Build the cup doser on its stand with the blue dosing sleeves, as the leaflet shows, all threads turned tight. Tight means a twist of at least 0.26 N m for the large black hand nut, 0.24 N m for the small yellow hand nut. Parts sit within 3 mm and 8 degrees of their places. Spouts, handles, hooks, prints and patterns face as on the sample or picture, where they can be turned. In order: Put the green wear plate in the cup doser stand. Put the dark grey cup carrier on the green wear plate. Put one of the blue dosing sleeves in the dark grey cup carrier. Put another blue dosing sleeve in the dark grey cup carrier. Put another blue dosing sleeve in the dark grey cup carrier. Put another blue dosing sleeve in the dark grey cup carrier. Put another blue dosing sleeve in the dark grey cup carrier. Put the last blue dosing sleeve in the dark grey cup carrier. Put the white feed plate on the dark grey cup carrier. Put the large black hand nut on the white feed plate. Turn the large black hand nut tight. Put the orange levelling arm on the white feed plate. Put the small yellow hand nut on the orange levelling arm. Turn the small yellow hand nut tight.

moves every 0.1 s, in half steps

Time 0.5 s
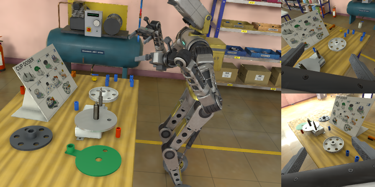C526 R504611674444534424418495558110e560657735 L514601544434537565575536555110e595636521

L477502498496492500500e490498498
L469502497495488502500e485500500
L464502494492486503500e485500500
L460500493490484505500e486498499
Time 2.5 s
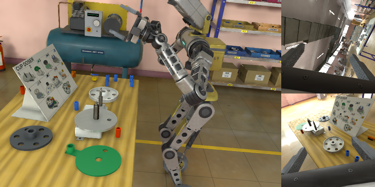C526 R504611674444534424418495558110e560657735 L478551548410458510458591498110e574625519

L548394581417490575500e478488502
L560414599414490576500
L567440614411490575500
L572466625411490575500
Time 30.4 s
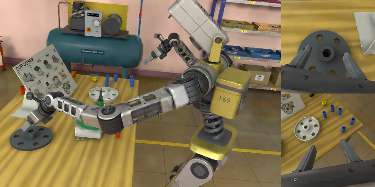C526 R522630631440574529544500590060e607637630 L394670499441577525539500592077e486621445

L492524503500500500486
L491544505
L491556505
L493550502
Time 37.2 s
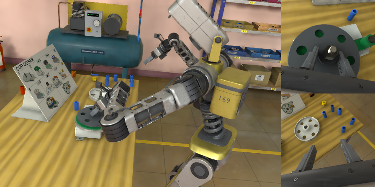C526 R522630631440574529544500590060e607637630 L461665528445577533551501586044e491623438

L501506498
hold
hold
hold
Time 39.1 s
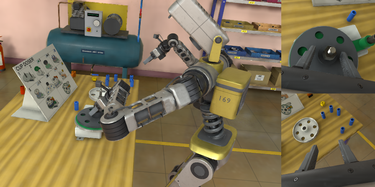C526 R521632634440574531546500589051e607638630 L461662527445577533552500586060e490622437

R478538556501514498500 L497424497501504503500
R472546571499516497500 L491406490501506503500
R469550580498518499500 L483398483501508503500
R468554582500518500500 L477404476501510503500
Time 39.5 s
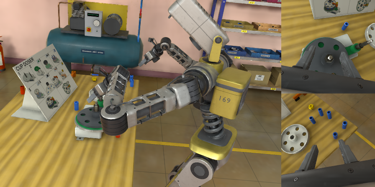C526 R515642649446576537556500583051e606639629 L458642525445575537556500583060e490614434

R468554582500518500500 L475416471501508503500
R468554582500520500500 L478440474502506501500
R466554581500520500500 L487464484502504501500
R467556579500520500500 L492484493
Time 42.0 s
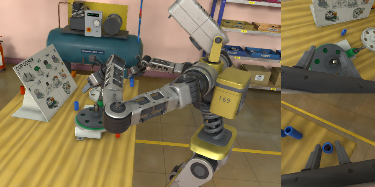C526 R499681684459577549577500564034e587637626 L455630520446574539559500581060e492608429

hold
R500498500500500500496
hold
R500500500500500500496
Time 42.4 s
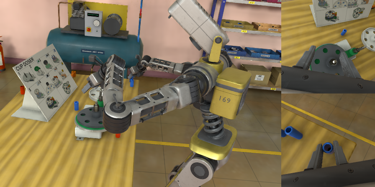C526 R499681684459577549577500564026e587637626 L455630520446574539559500581060e492608429

hold
R500500500500500500496
hold
R500500500500500500496
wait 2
R500488500
R501474496
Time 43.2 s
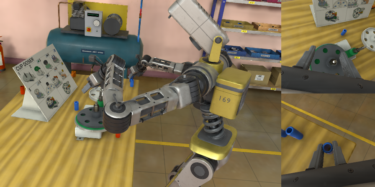C526 R499679684459577549577500564022e587637626 L455630520446574539559500581060e492608429

R504450489499494502500
R509432478499488502500
R517422462500486500500
R522422444501484498500
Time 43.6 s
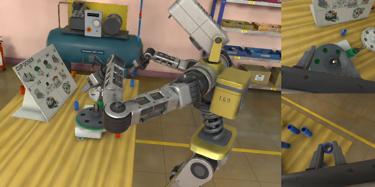C526 R502665678455576546571500570022e593634630 L455630520446574539559500581060e492608429

R528426434500484500500
R531432426498484499500
R533438421498484499500
R534440419500484500500
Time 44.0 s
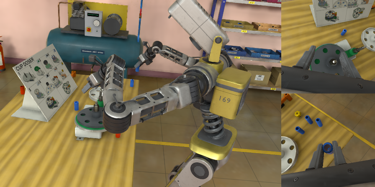C526 R509650662449576540563500578022e604632633 L455630520446574539559500581060e492608429

R535444417500484500500
R535446417498482499500
R535448415498482499500
R535450415498484499500
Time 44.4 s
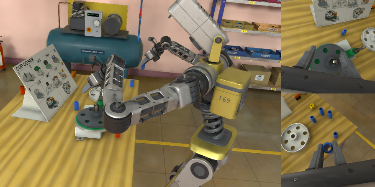C526 R517638644445576534552500585022e611628635 L455630520446574539559500581060e492608429

R533454421498486499500
R529460432500486500500
R522472450500490500500
R512482470498494499500
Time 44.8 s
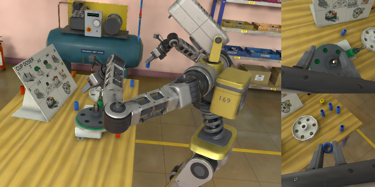C526 R523631632442576529545500589022e613625636 L455630520446574539559500581060e492608429

R505492487
hold
R500500500
hold
B500500501
B500500507
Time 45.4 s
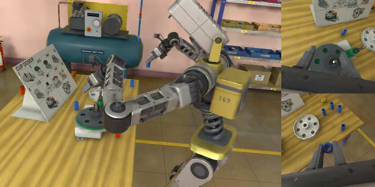C526 R523630631442577528544500590022e613625636 L455630520446574539559500581060e492608429

B500500520
R499500497 L501500498 B500500535
B500500548
L499500497 B500500559
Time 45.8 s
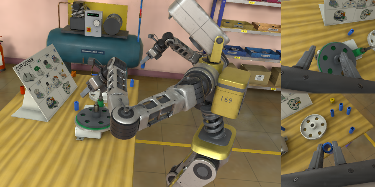C526 R512630624440577523536501593022e601625638 L455630507442574534551500586060e500608420

R498500499 L499500497 B500500567
B500500573
B500500575
B500500574
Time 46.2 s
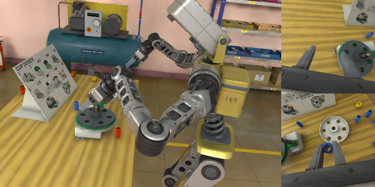C526 R490631604437577510516500599022e575625637 L459630478437574522532500595060e522608403

B499500569
B499500562
B500500553
B500500541
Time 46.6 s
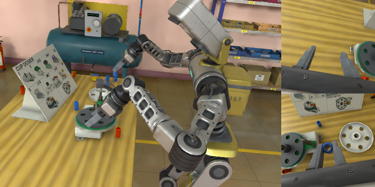C526 R475630583436577498497500600022e552625631 L468630454434574509514500599060e544608391

R499500502 B500500528
L499500502 B500500513
R503500503 L499500504
R501500503
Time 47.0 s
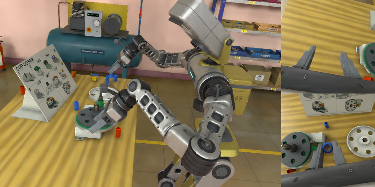C526 R472630577436577494492500600022e546625629 L471630448433574506509500600060e550608389

hold
hold
hold
hold
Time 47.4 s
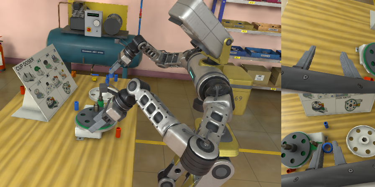C526 R472630578436577494492500600022e546625629 L470630448433574506509500600060e550608389

R495490491
R489480479
R477472455500498500500
R464472432500496500500
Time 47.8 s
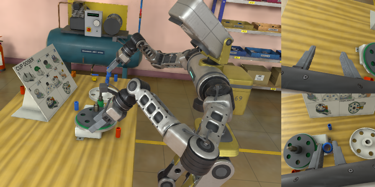C526 R469626571436577493491501600022e539625625 L471630448433574506509500600060e550608389

R454488413
R450512408500496500500
R453540411
R458564421499496502500
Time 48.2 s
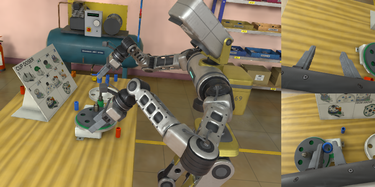C526 R459630552437577492488500599022e525627610 L471630448433574506509500600060e550608389

R466584433499496502500
R474596447500496500500
R480598462500496500500
R486592475500496500500
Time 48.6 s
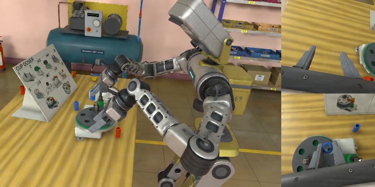C526 R454647542437577491486500599022e524634602 L471630448433574506509500600060e550608389

R494570487
R498544495
R500520500
R500506500
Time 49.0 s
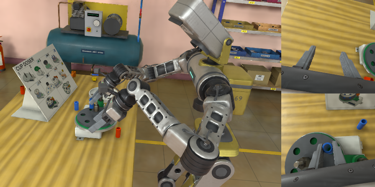C526 R453658540437577490485500599022e527639602 L471630448433574506509500600060e550608389

hold
R500500500
hold
R500506500
R500512500499498502500
R500518500
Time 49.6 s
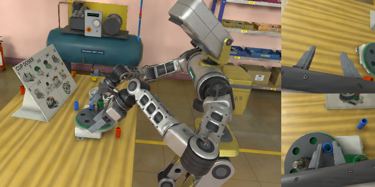C526 R453659540437577490484500599022e527639602 L471630448433574506509500600060e550608389

R502520501
R500520500
R500516500
R500510500
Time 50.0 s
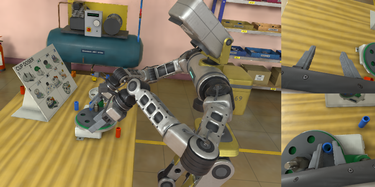C526 R453663540436576489484500599022e529641602 L471630448433574506509500600060e550608389

hold
hold
R500502500501500498512
hold
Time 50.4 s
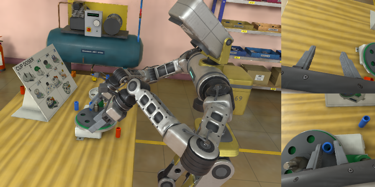C526 R453664540437577490484500599034e529641602 L471630448433574506509500600060e550608389

R500502500
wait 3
R500488500
R500474500
R497454503
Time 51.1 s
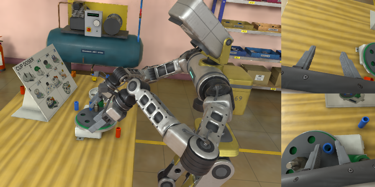C526 R453661540437577490484500599034e528640602 L471630448433574506509500600060e550608389

R493438508500498500500
R482426525500494500500
R471424542500490500517
R458430557500488500500
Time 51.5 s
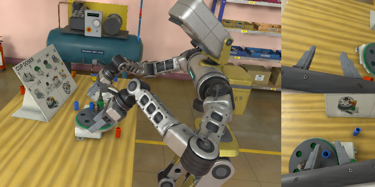C526 R449647545437577487480500598046e525633605 L471630448433574506509500600060e550608389

R451440565500488500500
R446462573500488500500
R445488575500488500500
R450526568499488502500
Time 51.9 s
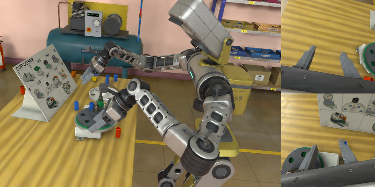C526 R438638560439577481471500596051e524626609 L471630448433574506509500600060e550608389

R458556559499490502500
R469582546502490501500
R478592530502488501500
R487594516500490500500
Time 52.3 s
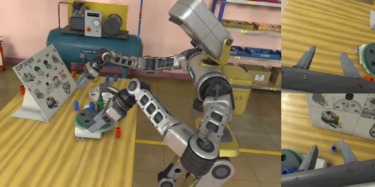C526 R430654570440577476463500593051e527630611 L471630448433574506509500600060e550608389

R492584510500492500500
R498560506500494500500
R499536502500496500500
R499516502
